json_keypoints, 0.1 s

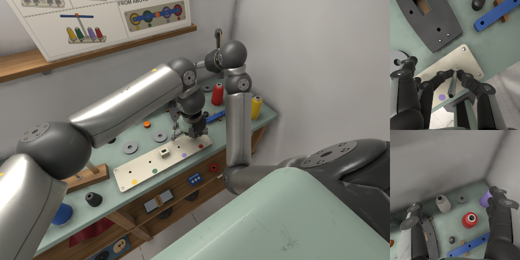R 623 -436 208, 76 -27 -59, -33 -94 0, 126, tips 0 -75 145, 23 74 147, 0 74 147, -23 74 147. L 465 -260 51, 19 -16 -97, -62 -79 0, 2, tips 0 11 144, 23 -79 145, 0 -9 146, -23 -79 145. Base. Camera 119 -44 589, 53 -34 -78, -54 -84 0
{"right": {"points": [531.1, -403.1, 278.6, 647.1, -367.1, 208.0, 598.3, -504.8, 208.7], "thumb": [0.0, -75.4, 145.0], "index": [23.0, 73.7, 146.7], "middle": [0.0, 73.7, 146.7], "ring": [-23.0, 73.7, 146.7]}, "left": {"points": [442.2, -241.0, 167.5, 458.5, -268.5, 51.3, 472.2, -251.1, 51.2], "thumb": [0.0, 11.3, 144.5], "index": [23.0, -78.7, 145.0], "middle": [0.0, -8.6, 146.5], "ring": [-23.0, -78.7, 144.9]}, "base": [0.0, 0.0, 0.000]}

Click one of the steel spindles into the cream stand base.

{"right": {"points": [531.0, -402.8, 278.8, 647.1, -367.0, 208.3, 598.2, -504.6, 209.1], "thumb": [0.0, -75.3, 145.1], "index": [23.0, 73.6, 146.8], "middle": [0.0, 73.6, 146.8], "ring": [-23.0, 73.6, 146.8]}, "left": {"points": [441.9, -240.4, 161.7, 459.0, -267.1, 45.5, 471.4, -251.4, 45.5], "thumb": [0.0, -0.9, 139.1], "index": [23.0, -78.6, 145.1], "middle": [0.0, 11.5, 136.5], "ring": [-23.0, -79.0, 144.2]}}
